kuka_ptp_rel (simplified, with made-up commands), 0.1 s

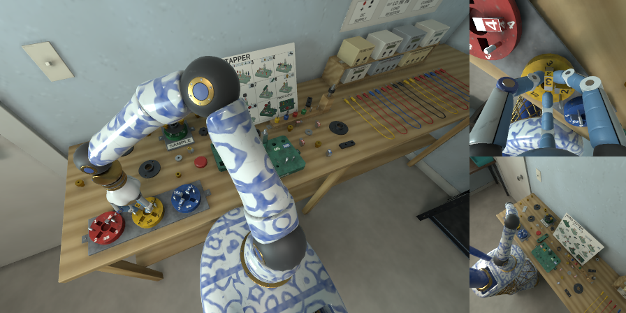R joints -7 38 53 107 -33 55 147, 344 326 56, -7 0 -100, 31 -95 -3, 24, tips 0 -12 147, 13 8 146, -28 16 146. Torso joints 522. Base. Head -22 55. Camera 7 124 676, 53 -21 -82, -37 -93 0

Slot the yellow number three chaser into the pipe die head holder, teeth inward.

PTP_REL {A1 0.13, A2 0.29, A3 0.23, A4 0.04, A5 -0.41, A6 -0.01, A7 0.30}
GRIP(8.9)
